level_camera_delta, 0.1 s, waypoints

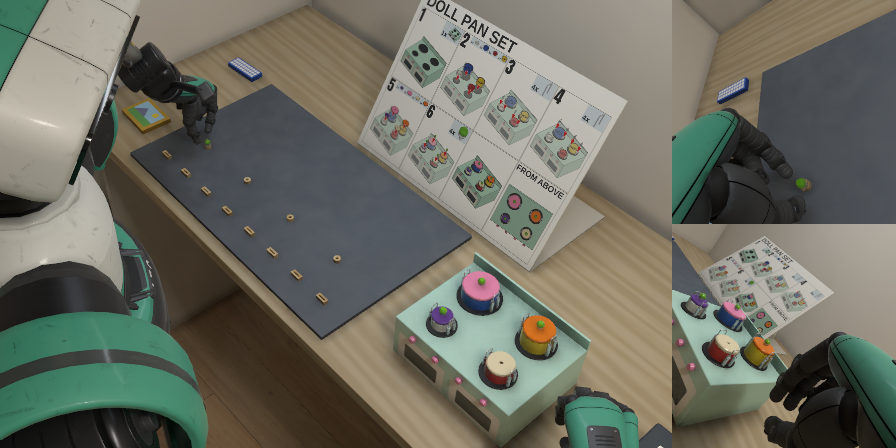R 273 892 536, 4 86 50, 7 -50 86, 12, tips 15 33 124, 21 60 125, 4 61 125, -12 61 122, -28 63 109. L -233 977 1187, 0 100 -1, -46 -1 -89, 8, tips 15 -30 125, 15 -63 126, 7 -43 74, -9 -40 66, -22 -39 59. Base. Camera 1029, 0 71 70, 100 0 0

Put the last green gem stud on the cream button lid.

R500500500t500500500i500500500m500500500r500500500l500501500 L505522508500501500500t500500500i500500500m500500500r500500500l500500500 B500500500
